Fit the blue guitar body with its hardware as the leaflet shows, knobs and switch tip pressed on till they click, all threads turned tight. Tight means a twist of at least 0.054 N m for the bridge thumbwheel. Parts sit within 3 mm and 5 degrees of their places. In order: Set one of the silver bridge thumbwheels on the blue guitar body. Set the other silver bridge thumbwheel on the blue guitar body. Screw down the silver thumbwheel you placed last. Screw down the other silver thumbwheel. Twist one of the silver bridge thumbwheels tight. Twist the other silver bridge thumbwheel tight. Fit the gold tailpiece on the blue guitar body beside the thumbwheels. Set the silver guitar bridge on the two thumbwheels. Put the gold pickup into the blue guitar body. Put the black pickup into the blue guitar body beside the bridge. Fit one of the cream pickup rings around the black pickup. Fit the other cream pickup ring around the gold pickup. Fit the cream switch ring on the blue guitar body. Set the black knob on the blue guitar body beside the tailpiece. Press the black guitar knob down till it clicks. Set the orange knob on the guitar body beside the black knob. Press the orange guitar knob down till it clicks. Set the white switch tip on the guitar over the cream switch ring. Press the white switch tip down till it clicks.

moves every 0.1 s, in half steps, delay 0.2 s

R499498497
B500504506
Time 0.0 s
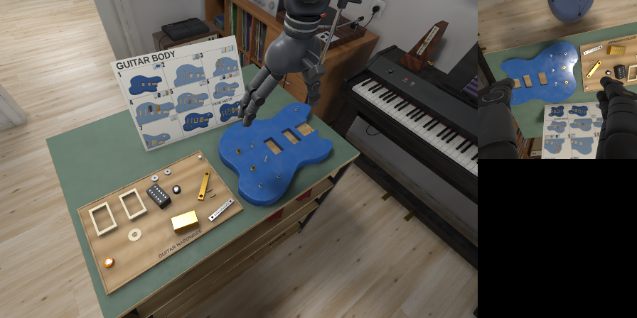C553 R534593361500600500407500463152t500408677i515590678m485590678e638481333

B499512520
B498520533
B498522535
B499516524
R505496498
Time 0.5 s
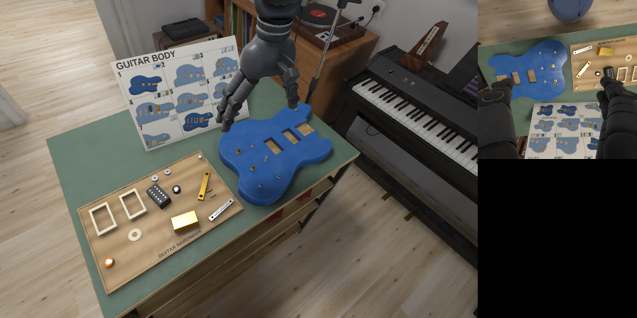C553 R513593355500600500410500456152t500408677i515590678m485590678e619481335

hold
hold
hold
hold
hold
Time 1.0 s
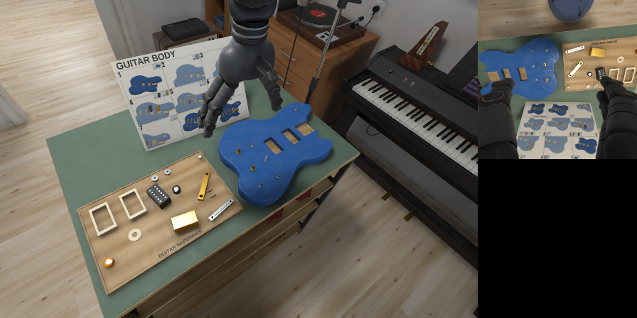C553 R511593354500600500411499455152t500408677i515590678m485590678e617481336

hold
hold
hold
hold
hold
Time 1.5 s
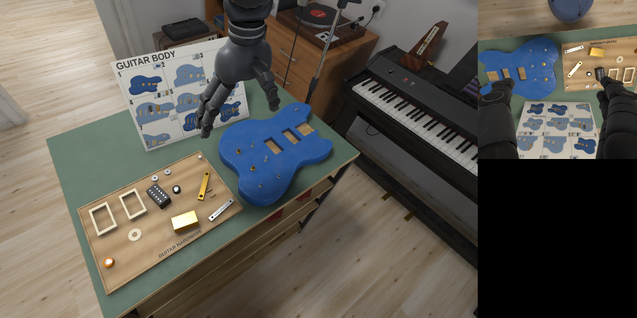C553 R510593353500600500411500455152t500408677i515590678m485590678e616481335

hold
hold
hold
hold
hold
hold
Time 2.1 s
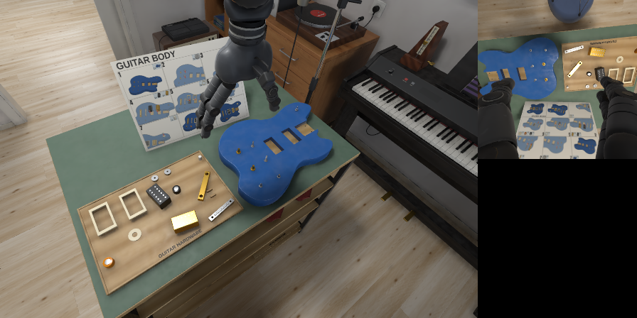C553 R510593353500600500411500455152t500408677i515590678m485590678e616481335

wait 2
R486506498500490500500t500508500i500492500m500492500
R471516500500478500500t500512500i500488500m500488500
R452530504500460500500t500511500i500489500m500489500
R438540504500444500500t500509499i500490499m500490499e433508510
R431546505502428501500t500507500i500489500m500489500e424508506
R429550506502420501500t500506500i500489500m500489500e420510506
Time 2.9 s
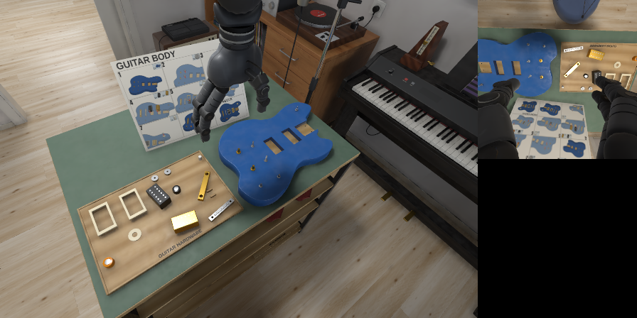C553 R502598354500600499423500436135t500420677i515578679m485578679e606483337

R431552505502416501500t500506500i500488500m500488500e420514504
R435552507502416501500t500507500i500489500m500489500e424514502
R438552506501416503500t500507500i500489500m500489500e427516501
R440552505501416503500t500508500i500488500m500488500e436532514
R443554504501416503500t500508500i500488500m500488500e441544521
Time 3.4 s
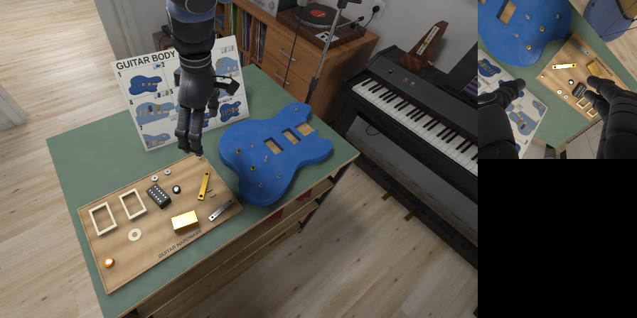C553 R484613356501600499488499401108t500431677i515561678m485561678e584485337

R447558504502416501500t500509500i500488497m500488497e440544518
R447558504502416501500t500509499i500488490m500488490e443550522
R448558502501416503500t500510499i500488485m500488485e442546515
R452564504501416503500t500509500i500489485m500489485e445554518
R454568503502418501500t500512494i500489491m500489491e447560519
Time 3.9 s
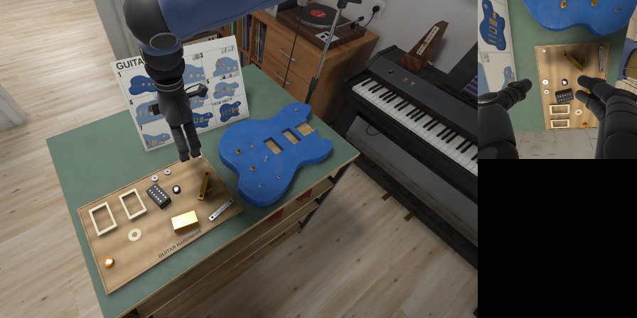C553 R469628358501600499562499421076t500443677i515541672m485541672e567496341

R454576503502416501500t500512489i500489496m500489496e449572524
R459580503502418501500t500512485i500491499m500491499e448566517
R466574502502430501500t500512487e458566518
R476560500502446501500t500510493i500495500m500495500e468556516
R485542499501464503500t500508497i500496500m500496500
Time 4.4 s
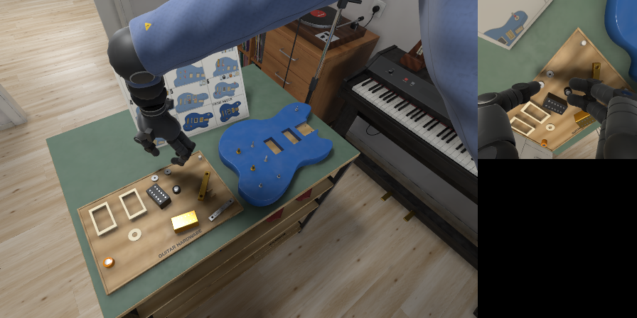C553 R457649360501600500599499486041t500462664i515526660m485526660e553512345

R492526498500478500500t500505499
R495512497500488500500t500505500i500498500m500498500e493520506
R497504496i500500499m500500499e501524512
Rt500505499i500497499m500497499e507524514
Rt500503500i500499500m500499500e503524512
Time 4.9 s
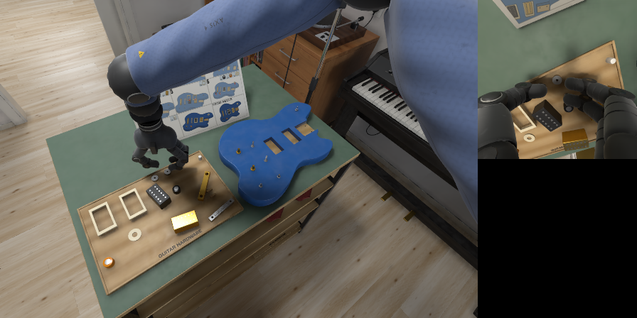C553 R454658360500600500599500512026t500473659i515521660m485521660e551518347

Rt500504498i500497499m500497499
R497496496t500510496i500492497m500492497
Rt500501501i500501501m500501501
Rt500499502
Ri500505502m500505502
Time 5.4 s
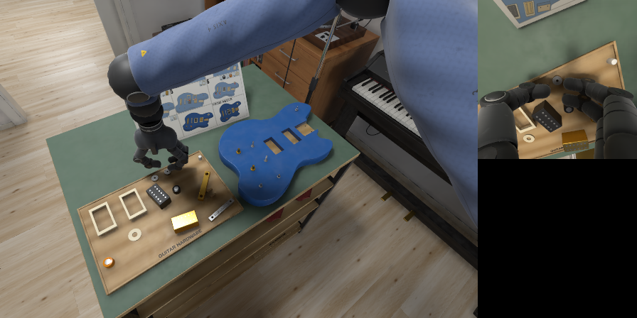C553 R454658360500600500599500512016t500479657i515518659m485518659e552520348

hold
hold
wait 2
R498496495
hold
hold
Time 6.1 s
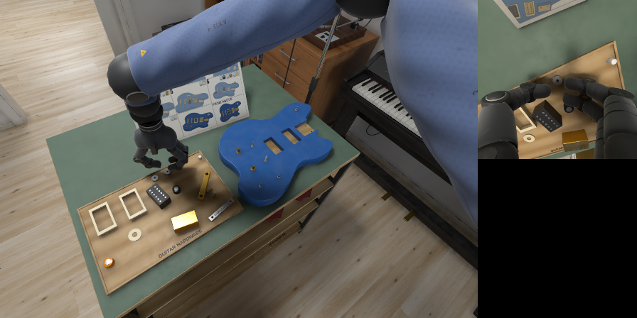C553 R454658360500600500599500512020t500478659i515520660m485520660e552520348

hold
R499508497
R496518498
R496528498
R499532497
R501530498
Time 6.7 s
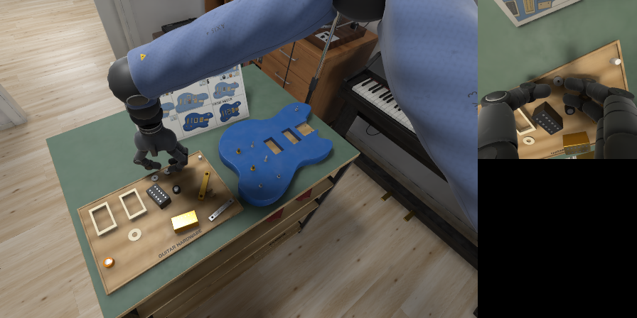C553 R454660360500600500599500512020t500478659i515520660m485520660e551521349

R499520497
R499512497
R500506496
R499502497
hold
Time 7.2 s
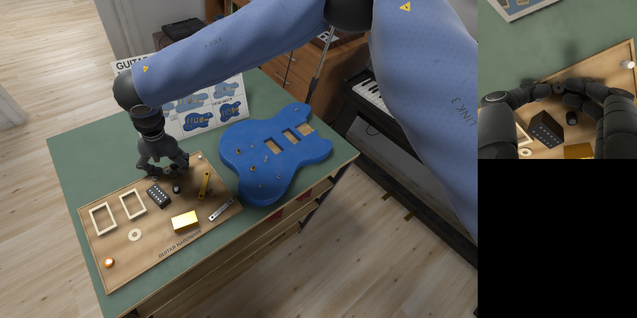C553 R454667360500600500599500512020t500478659i515520660m485520660e549526350

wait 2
Rt500506500i500495500m500495500
hold
Ri500495500m500495500
Rt500504500i500495500m500495500
Rt500498500i500499500m500495500
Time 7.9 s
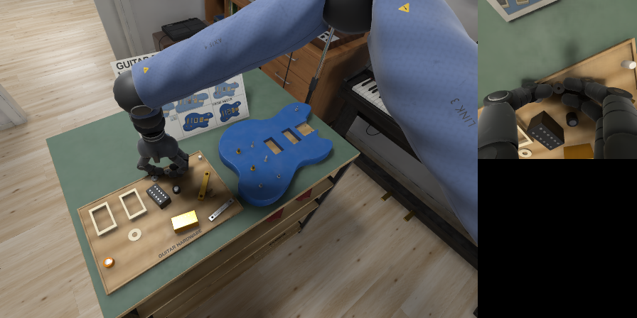C553 R454667360500600500599500512013t500482659i515517660m485517660e549526350

Rm500495500
Rt500500499i500498499m500499499
Rt500504498i500497499
Rt500503499i500498499
Rt500503499
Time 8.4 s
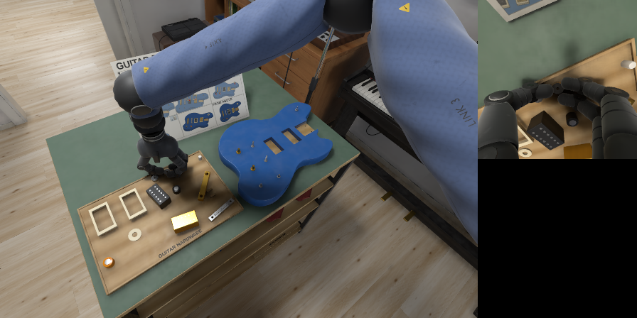C553 R454667360500600500599500512009t500482659i515515660m485512660e549526350

Ri500498499
Rt500503499i500497499m500499500
hold
R499496497
R499490497m500498499
R501478498
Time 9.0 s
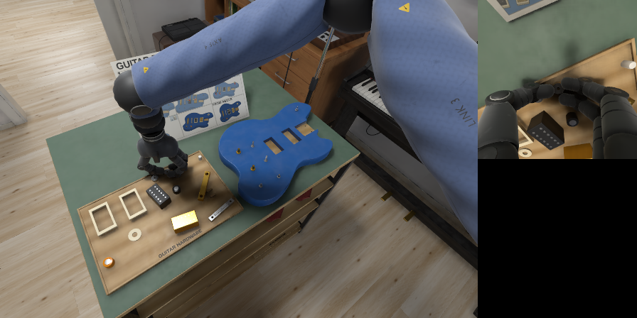C553 R454667360500600500599500512008t500483659i515515661m485513660e549526350

R504464497i500497498
R521452503
R544442514
R574444526
R599454533e592462515
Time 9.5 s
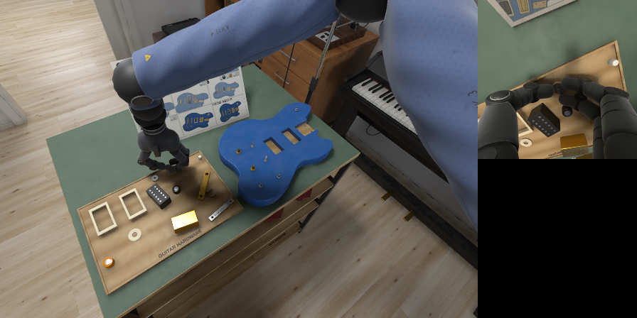C553 R458658362500600500599500512008t500483659i515515661m485513660e556520350

R615466538i500496498e601468516
R617472542500498500500t500503498e603476516
R620482541e604484514
R620488541e601490510
R618492540e599494507
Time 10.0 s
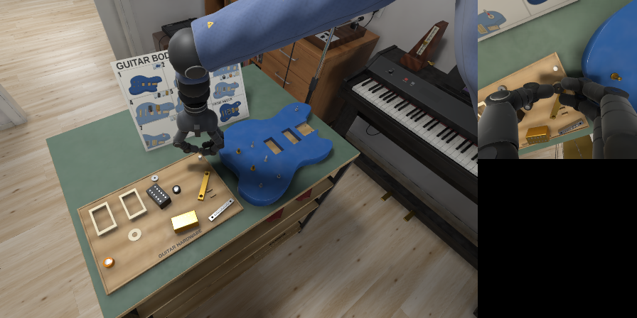C553 R488649372499600500599501513008t500483659i515515660m485513660e585510354

R618496540
R608500538e593514509
R588502528e589540518
R564504519e568552521
R541504513e543544516
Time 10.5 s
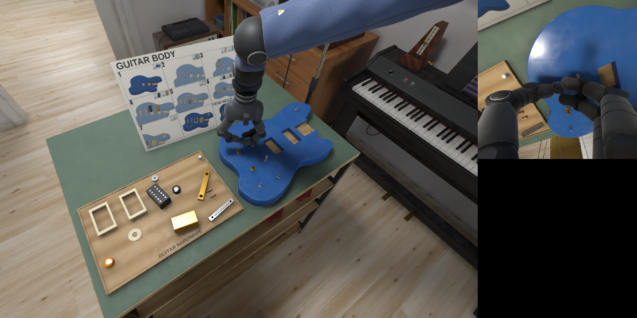C553 R518649383499600500599501513008t500483659i515515660m485513660e613512356

R520500505e524532511
R506498501e513528510
R503496499e506526510
Re505526509
hold
